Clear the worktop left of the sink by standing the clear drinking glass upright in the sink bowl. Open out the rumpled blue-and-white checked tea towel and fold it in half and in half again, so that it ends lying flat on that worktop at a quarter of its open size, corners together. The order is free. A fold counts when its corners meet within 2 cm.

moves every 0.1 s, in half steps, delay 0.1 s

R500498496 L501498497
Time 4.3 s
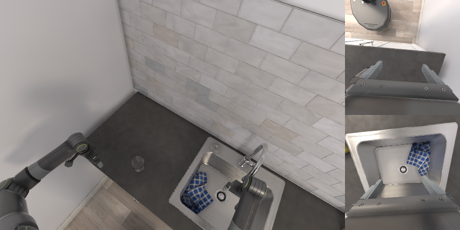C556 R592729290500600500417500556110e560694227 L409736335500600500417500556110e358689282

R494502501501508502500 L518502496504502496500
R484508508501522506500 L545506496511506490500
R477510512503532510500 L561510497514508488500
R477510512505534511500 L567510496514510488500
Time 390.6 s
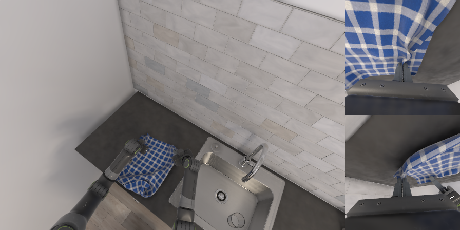C556 R520756359464570562414501450002e528727252 L471768372516588544413492548003e419752297

L492498497
L484498499
L482498500
L481498498
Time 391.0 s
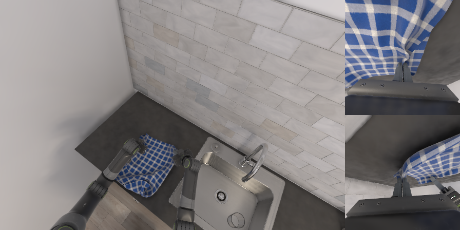C556 R520757359464570562414501450002e528727252 L469768372516588544413492548003e417752297

L481498498
L482500500
L490504498
L496506497500500500510
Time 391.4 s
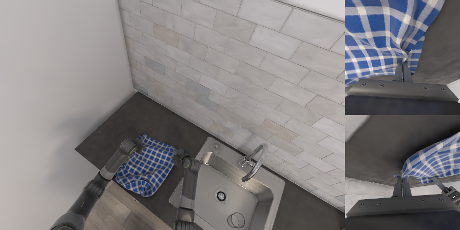C556 R520756359464570562414501450002e528727252 L465769373516588545413492548003e413752297

L498506496500500500509
R500498496
hold
L501498497500500500510
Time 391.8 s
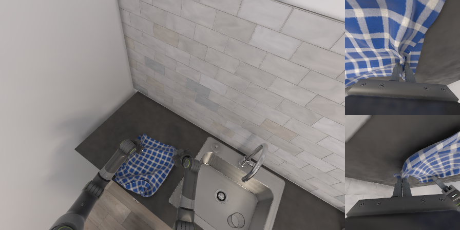C556 R520757359464570562414501450002e528727252 L464770373516588544413492548012e412752297

L497496499
L492496502501500502523
L488496504
L488496504500500500521
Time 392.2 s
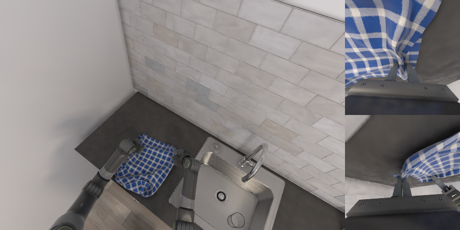C556 R520757359464570562414501450002e528727252 L463770373516588545413491548033e412752297

L488496504
L488496504
L488496504
L490494503
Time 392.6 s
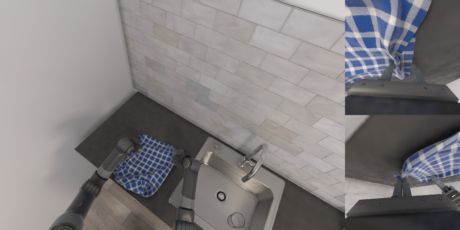C556 R520757359464570562414501450002e528727252 L461770375516588544413491548047e409751298

L494484501
L498474501
L507470505501500497500
L514472511499502494500
